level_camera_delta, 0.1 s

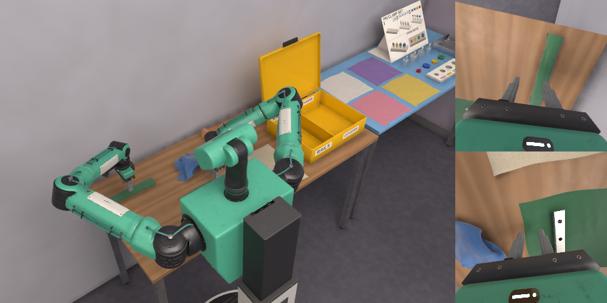R -82 1464 1450, -1 100 0, 61 0 -80, 31. L -465 1407 1335, 0 100 1, -62 -1 79, 50. Base. Camera 1519, -1 67 74, 100 1 0

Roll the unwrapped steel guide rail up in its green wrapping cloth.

R500500500500500500500 L513500500500500500497 B500500500
